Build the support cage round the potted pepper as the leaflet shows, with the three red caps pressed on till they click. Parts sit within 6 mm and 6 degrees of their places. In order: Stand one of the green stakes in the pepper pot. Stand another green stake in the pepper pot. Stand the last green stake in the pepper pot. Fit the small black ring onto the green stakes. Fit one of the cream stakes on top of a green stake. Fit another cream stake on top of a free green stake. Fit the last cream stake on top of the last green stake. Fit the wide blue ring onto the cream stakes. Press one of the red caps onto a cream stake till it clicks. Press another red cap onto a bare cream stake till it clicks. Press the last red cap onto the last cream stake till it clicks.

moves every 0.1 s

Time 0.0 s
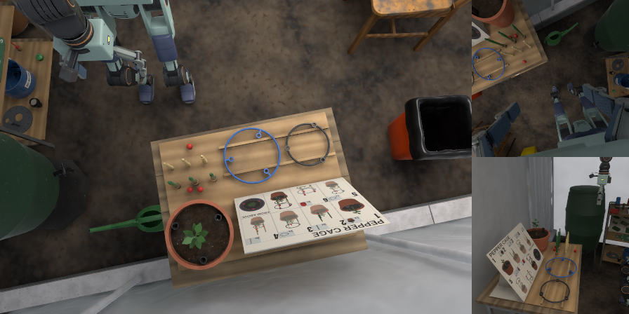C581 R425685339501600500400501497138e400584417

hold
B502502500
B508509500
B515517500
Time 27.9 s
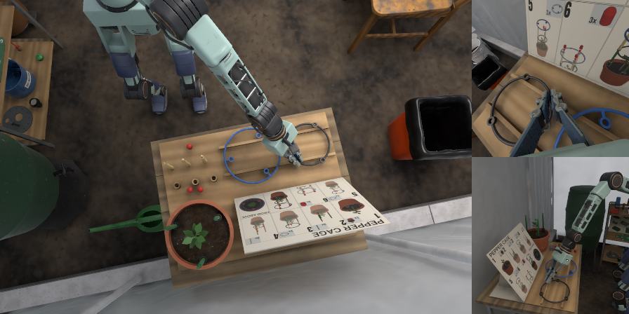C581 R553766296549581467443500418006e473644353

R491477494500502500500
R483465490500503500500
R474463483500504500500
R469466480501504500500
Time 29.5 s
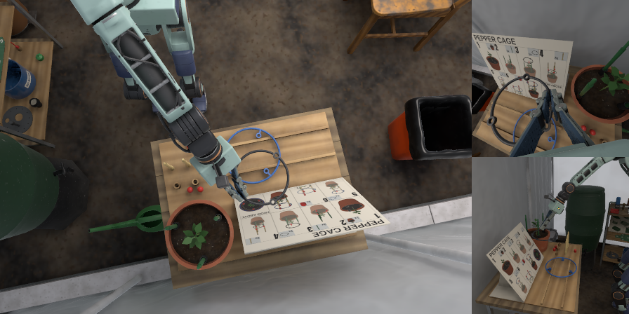C581 R501710264538581454423500437006e432607356

R465468477500506500500
R465470477500506500500
R464475475500506500500
R462481472500505500500
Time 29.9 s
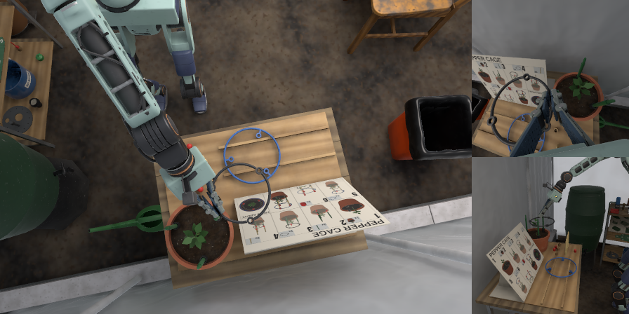C581 R488698255534581452418500443006e424604357

R462487469500505500500
R461492467500505499500
R461498467499505500500
R461502468499506500500
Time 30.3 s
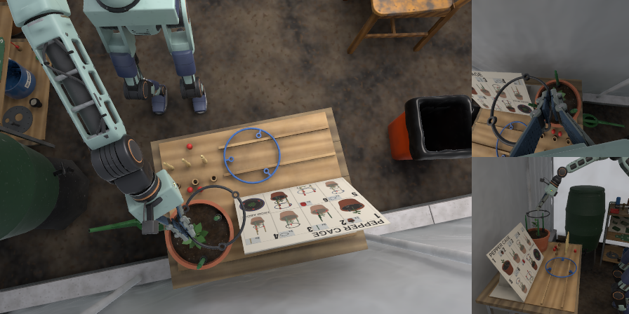C581 R469693240530581449414501450006e417608352

R464506471499505500500
R470509476500504500500
R482511485500503500500
R492512493
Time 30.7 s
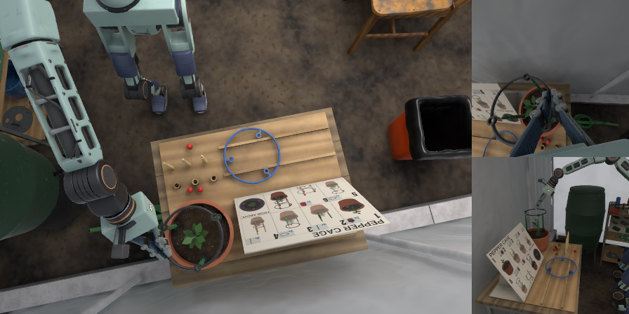C581 R456696230527581448411501455006e413614347

R498508498
hold
hold
hold
hold
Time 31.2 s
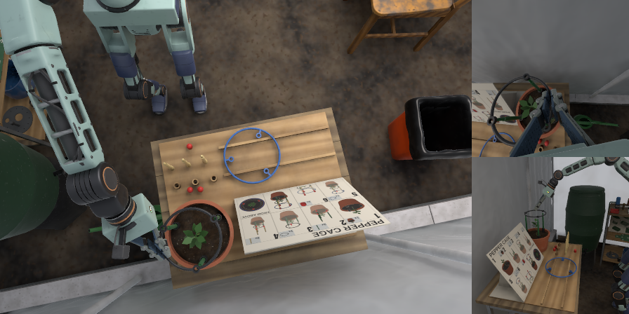C581 R455699229527581447411500455006e413615346

R501503500
R502506500
R502509500
R501510500
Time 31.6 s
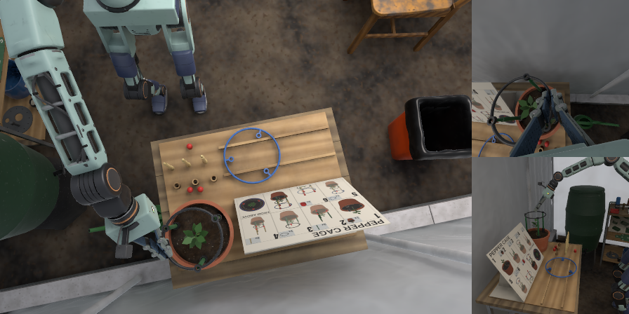C581 R456702229527581447411500455006e414616345

R500512500
R500514500
R500514500
R500511500
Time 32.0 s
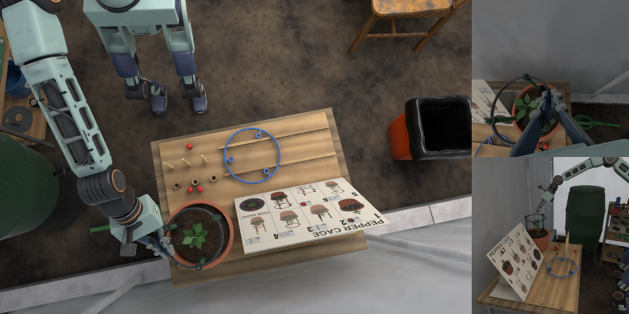C581 R456707229527581447411500455006e414618344

R500506500
hold
hold
R500500500500500500518
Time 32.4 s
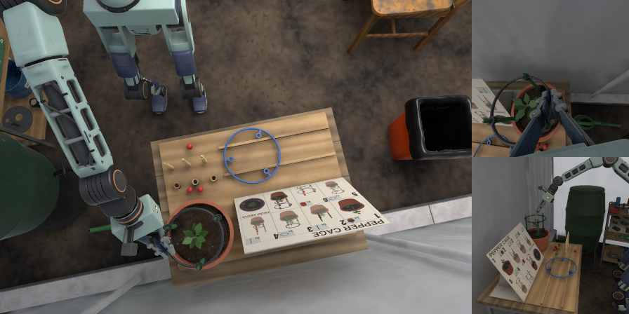C581 R456708229527581447411501455006e414618343

R500498500
R499491502
R498483506500500500513
R498475518
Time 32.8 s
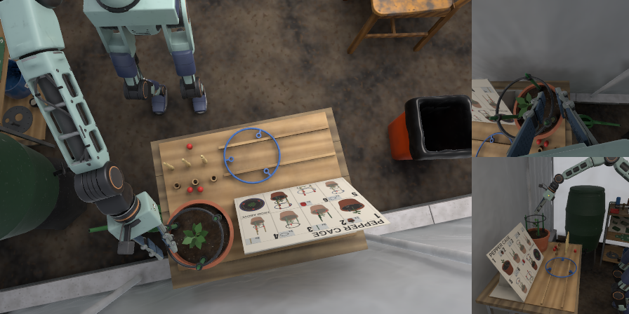C581 R456703231527581447411501455027e413616345

R500472530499500500506
R504483542
R508498550500500499507
R510510551500500499500
